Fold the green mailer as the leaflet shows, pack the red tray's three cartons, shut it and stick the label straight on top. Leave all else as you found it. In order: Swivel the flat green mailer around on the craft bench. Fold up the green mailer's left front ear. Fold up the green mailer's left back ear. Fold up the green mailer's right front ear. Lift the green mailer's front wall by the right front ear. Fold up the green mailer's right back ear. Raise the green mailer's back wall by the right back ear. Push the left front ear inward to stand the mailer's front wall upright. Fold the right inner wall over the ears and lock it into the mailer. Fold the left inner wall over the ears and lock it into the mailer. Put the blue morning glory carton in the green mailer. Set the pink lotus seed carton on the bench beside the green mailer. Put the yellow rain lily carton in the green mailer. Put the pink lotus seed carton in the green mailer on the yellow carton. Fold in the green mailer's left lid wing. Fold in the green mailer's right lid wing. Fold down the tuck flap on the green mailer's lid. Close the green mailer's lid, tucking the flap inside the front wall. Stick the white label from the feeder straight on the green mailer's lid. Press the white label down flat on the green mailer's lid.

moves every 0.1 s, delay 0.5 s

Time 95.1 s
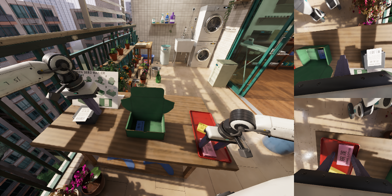C538 R582636316502599514401500514066e635546261 L439596340515598513401514506000e393536265 E482538

R500500500500500500497
hold
R500500500500500500497
hold
R500500500500500500497
hold
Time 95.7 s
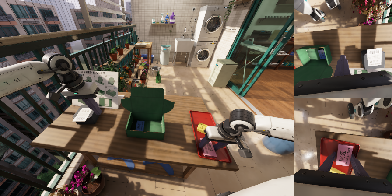C538 R582636316502599514401500514059e635546261 L439596340515598513401514506000e393536265 E482538

hold
R500496500500500500497
R500487500
R500476500
R499465500
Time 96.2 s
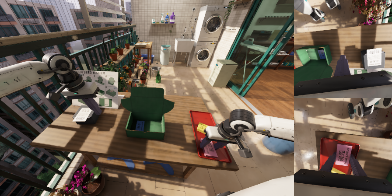C538 R582636316502599514401500514054e635546261 L439596340515598513401514506000e393536265 E482538

R499469500
R500485499
hold
hold
hold
hold
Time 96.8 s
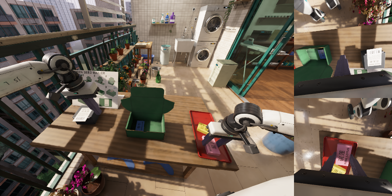C538 R582626316502599514401500514054e636546258 L439596340515598513401514506000e393536265 E482538

R494477503
R485458507
R468466513500499500500
R453484519
R445494523500499500500
R443497523500498500500e465480565
